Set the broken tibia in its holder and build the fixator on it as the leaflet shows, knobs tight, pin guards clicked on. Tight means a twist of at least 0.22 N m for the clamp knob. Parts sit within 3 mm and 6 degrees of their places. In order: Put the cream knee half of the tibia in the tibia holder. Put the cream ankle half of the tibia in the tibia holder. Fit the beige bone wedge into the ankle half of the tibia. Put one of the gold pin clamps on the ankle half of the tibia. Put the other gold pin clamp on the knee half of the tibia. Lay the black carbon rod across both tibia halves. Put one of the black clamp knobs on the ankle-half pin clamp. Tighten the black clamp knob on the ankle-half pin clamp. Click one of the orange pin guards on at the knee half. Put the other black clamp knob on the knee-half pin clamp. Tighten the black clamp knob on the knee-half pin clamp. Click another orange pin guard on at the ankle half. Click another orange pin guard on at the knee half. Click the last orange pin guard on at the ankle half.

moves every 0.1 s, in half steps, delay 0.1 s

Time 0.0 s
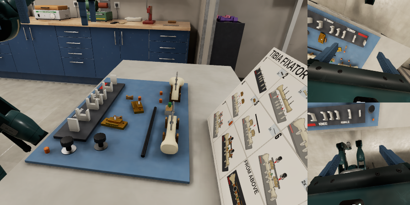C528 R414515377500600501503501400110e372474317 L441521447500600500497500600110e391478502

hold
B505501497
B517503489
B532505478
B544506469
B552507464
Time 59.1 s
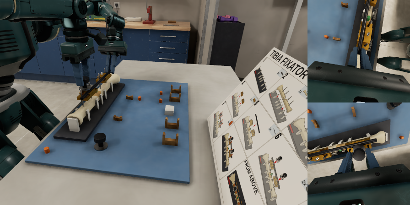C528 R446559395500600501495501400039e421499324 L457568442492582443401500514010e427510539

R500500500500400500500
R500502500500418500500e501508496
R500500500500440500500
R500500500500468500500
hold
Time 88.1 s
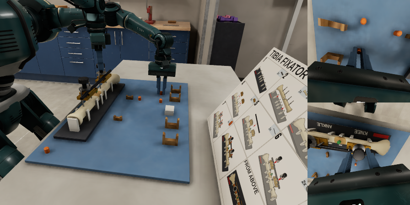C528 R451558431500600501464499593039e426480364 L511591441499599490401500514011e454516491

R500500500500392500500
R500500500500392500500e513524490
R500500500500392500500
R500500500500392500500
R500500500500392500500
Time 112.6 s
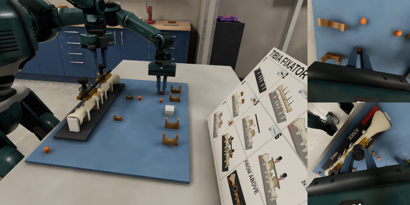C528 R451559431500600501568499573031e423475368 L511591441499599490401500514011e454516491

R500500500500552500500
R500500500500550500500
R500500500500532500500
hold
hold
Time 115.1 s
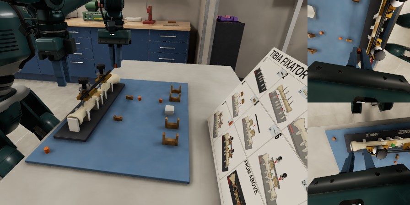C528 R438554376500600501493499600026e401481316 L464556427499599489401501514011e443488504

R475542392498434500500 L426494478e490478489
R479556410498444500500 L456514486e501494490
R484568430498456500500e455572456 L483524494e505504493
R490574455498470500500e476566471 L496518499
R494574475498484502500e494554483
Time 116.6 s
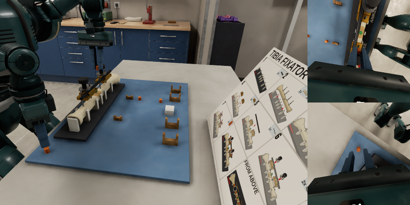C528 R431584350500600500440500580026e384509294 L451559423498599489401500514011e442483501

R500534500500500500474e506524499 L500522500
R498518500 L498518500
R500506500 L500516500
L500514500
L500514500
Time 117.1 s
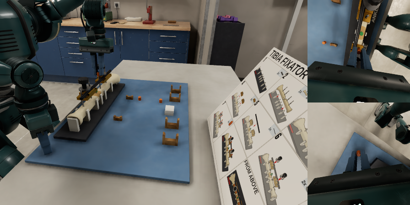C528 R432589350500600500440500580012e385513295 L451564423498599489401500514011e443486500

L500514500
hold
L500514500500500500500
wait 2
L500508498
L500504498500500502510
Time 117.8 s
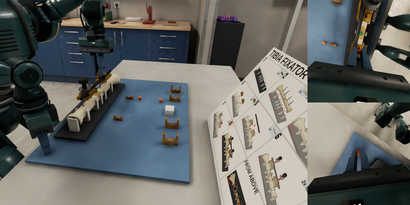C528 R431589350500600500440500580011e385513295 L451564423499599489401501514011e443486500

L500502498500500500509
hold
hold
L500496502
L502482502
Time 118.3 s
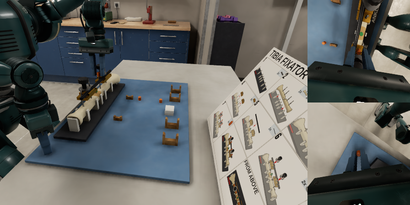C528 R432589350500600500440500580011e385513294 L451564423499599489401500514020e443486500

R500498502 L502464502
R501484506500498500500 L506442501e485476508
R504468514500492500500 L518434501500502500506e484476504
R513450533500480500500 L557464500502508500500
R522438554500468500500 L595510501506512499500
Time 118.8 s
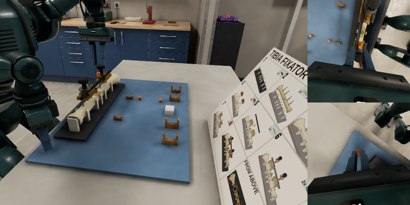C528 R432586351500600500438500579011e386511295 L453552423499599489401501514021e440481502

R528430573500458500500 L613542500506514499500
R532426586500450500500 L613554500506514497500
R533424592500446500500e573448563 L613558500506514497500e533548449
R533426590500448502500e568450565 L613560500506514497500
R530436583502454500500e555462563 L611560501506514497500
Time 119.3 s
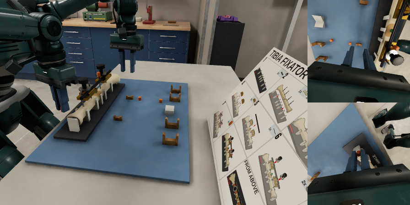C528 R439567371500600500412501547011e403500307 L481562423499600494404500527026e448493492

R524450569502460500500 L607560499506514497500
R517472550500470500500 L591558500506512497500
R510490531500482500500 L570556498504510497500
R506500515502492500500 L544548498
L522536499502502498500
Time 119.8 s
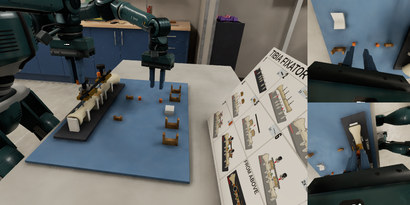C528 R445555388500600500401500515011e415493320 L507577423499600499407499538026e454510474

L508518501
hold
hold
hold
R498514498 L500522500
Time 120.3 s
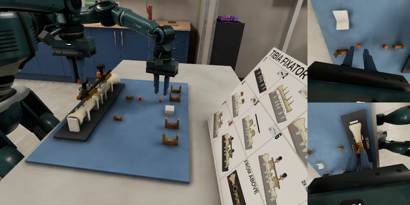C528 R446555388500600501401500515011e415494320 L510582423500600500408500539026e454514471

R498526498 L500540500
R498528498 L500544500
R500522500 L500534500500500498474
R500518500 L500520500
R500516500
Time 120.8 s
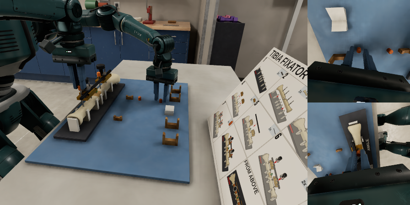C528 R445561388500600501401500515011e416496319 L510590423500600500408500539023e454518471

R500514500
R500514500
R500516500
hold
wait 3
L502502500
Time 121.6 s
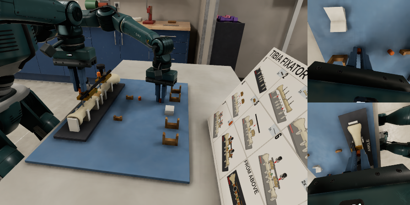C528 R445562388501600500401501515011e416497319 L510591424501600500408501539011e454518471

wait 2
L502500500
hold
R500514500
R500508500
R500504500500500502510
R500502500500500502509
R500500500500500500500
hold
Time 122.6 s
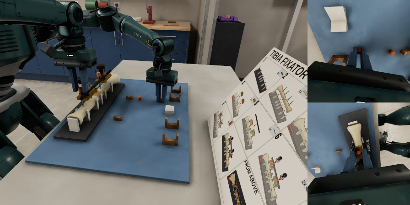C528 R445563388500600501401499515020e416497320 L510591424500600500408500539011e454519471

R500496500
R500484500
R500468500 L500498500
R504446499500502500500e488470504 L496486501
R514430496500508500506 L488470502
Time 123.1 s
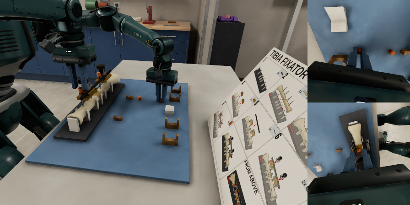C528 R445559388500600500401500515020e416496319 L510591423500600500408500539011e454518471

R541440488500528500500 L471454508500496500500
R572460480500550500500 L451446513500492500500
R589478475500560500500 L432440518500490502500e489430564
R591494473500562500500 L414438522500488502500
R582508477500556500500 L405438525500488502500
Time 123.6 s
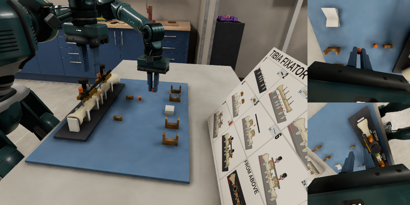C528 R459545384500600501411499546026e415490323 L500578426501600500406501534011e453505483

R566516481498546500500 L403438526500488502500
R543522488498528498500 L403438526500486502500
R521524493500514498500 L403438526500486502500e461444554
R508516497 L403440526500488502500e458448548
L404448523500488502500e460456544
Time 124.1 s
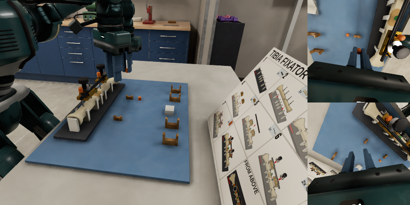C528 R474549380500600501433499574026e420493327 L474561433501600500403501523011e444489501

L414468522500488502500
L430490518500490502500
L459512510500494502500
L484522504
L496518501
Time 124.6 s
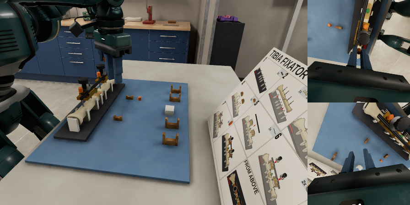C528 R474550380500600501433499574026e420493327 L454555438501600499401501514011e437482510

hold
L500500500
hold
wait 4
L498500500
hold
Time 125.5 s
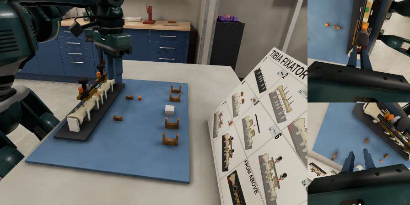C528 R475550380500600501433499574026e420493327 L453557438500600500401500514011e438483510

hold
hold
L500514500
L500526498
L500528498
L500522500
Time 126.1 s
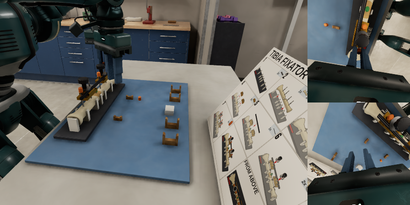C528 R474550380500600501433499574026e420493327 L453560438500600500401500514011e438484509

L500518500
L500516500
L500516500
L500514500
L500516500
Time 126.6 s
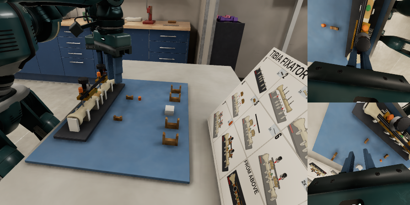C528 R474550380500600501433499574026e420493327 L453564438500600500401500514011e440485509

hold
hold
L500508498
L500504498500500500510
L500502498500500500509
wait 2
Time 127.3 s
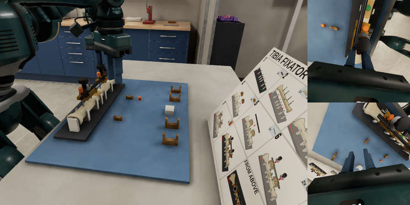C528 R475550379500600501433499574026e420493327 L453564438500600500401500513020e440486508

R500500502 L500496502
R504500512500502500500 L500482500e492488501
R508502525500506500500 L501466506e485482508
R512514545500510500500 L499460535e475488538
R517530562500514500500 L499462569500500500540e461500570
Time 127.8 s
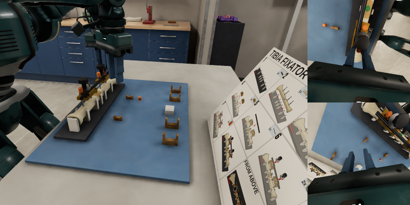C528 R475550382500600501435499576026e422493329 L453560438500600500401500514020e438483509

R521544580500516500500 L500466599500500502540e446512592
R525554589500518500500 L499468611500500502540e435524600
R525558593500518498500 L498474605500500500540e436530590
R525558593500518498500 L498484589502500500540
R527558591500520500500 L499496563502500502540
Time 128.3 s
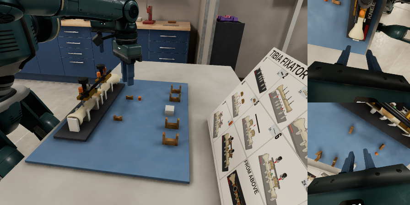C528 R481562404500600501447499585026e432498348 L453551463500600499401500513049e424488533

R524558586500518500500 L499508538502500502532
R520552574500516498500 L500508518
R516544558502512498500
R511536537502508498500
R507526519
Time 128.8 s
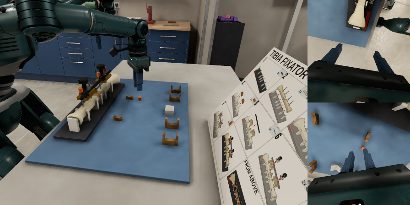C528 R487577425499600501461499592026e437510371 L453551473500600500401500514090e418492540

R503514508500502500500
hold
hold
hold
R500510500
R500522500
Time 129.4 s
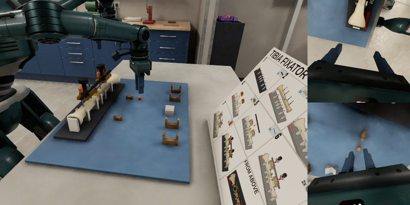C528 R488581428499600501463499593026e437512374 L453551473500600500401500514090e418492540

R500532500
R500534500
R500530500
R500520500500500498500
R498512500
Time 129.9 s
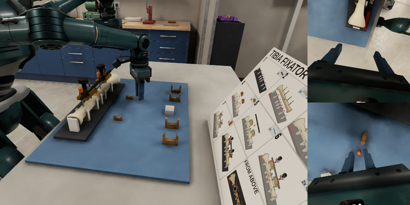C528 R488588428499600501463499593026e438517375 L453551473500600500401500514090e418492540

R500504500
hold
R500498500500500500474
hold
R500500500
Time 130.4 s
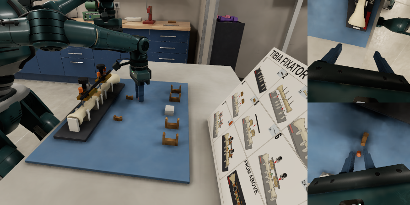C528 R488590428500600501463500593021e438517375 L453551473500600500401500514090e418492540

hold
hold
hold
R496486499500496500500
R489472493500492500500e498468484
R473458483500480500500e497454464
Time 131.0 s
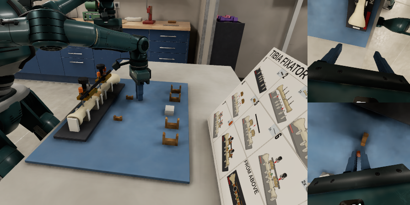C528 R488588428500600501462500592011e438516374 L453551473500600500401500514090e418492540

R458448474500468502500
R440440462500456502500
R427436454500446500500
R420434450500442500500
R418434451498440502500
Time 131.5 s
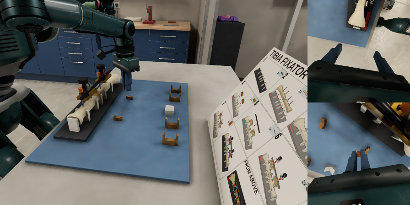C528 R475574420501600501434500575011e435502358 L453551473500600500401500514090e418492540

R420436448498440502500
R422440450498442502500
R429450457498448502500
R443462466500458502500
R460480475500470502500
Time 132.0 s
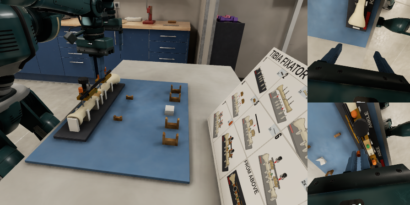C528 R453558407501600501405501530011e426492338 L453551473500600500401500514090e418492540

R475496483498482502500
R489502493498492502500
hold
hold
R500516498
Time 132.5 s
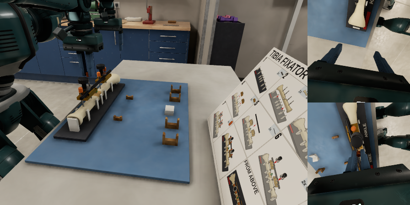C528 R447555403500600500401500515011e423491332 L453551473500600500401500514090e418492540

R500528498
R500528498
R500520500
R498518500502500500500
R500516500
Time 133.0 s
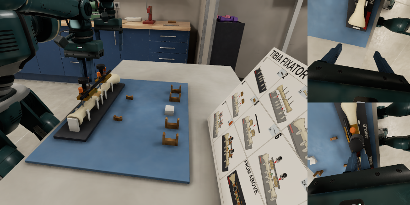C528 R447561403500600500401500515011e424494332 L453551473500600500401500514090e418492540

R500514500
R500514500
R500514500
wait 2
R500508500
R500502500500500502510
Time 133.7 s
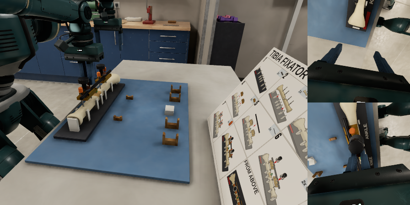C528 R447563403501600501401500515011e424495332 L452551473500600500401500514090e418492540

R500502500500500500509
R500502502500500500500
hold
R500496500
R500484500e494484501
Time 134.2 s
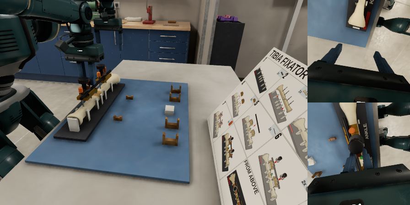C528 R447563403500600501401500515020e424495332 L453551473500600500401500514090e418492540

R500466498
R499444496
R498430488500500500540
R495428460500500500540
R492434428498500500540
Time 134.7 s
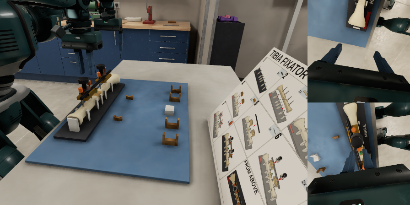C528 R447552402500600501401500515026e421490331 L453551473500600500401500514090e418492540

R489444409498500500540
R489454403500500502540
R488466411500500502537e441506440
R490480425e451506454
R493498450
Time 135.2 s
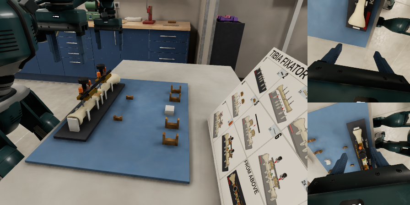C528 R444537379500600502401500515071e406489314 L453551473500600500401500514090e418492540

R498512472498500500500
R500512488
hold
hold
hold
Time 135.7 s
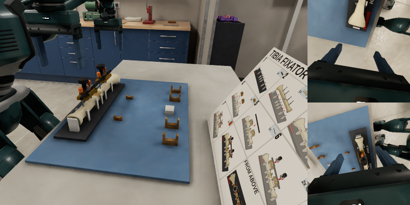C528 R443538371500600501401500514090e401491309 L453551473500600500401500514090e418492540

hold
hold
hold
hold
hold
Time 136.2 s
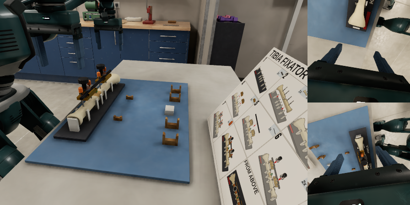C528 R443538371500600501401500515090e402491309 L453551473500600500401500514090e418492540

hold
hold
hold
hold
hold
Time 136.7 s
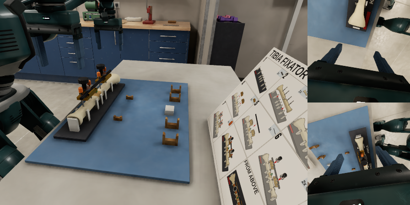C528 R443538371500600501401500515090e402491309 L453551473500600500401500514090e418492540

done
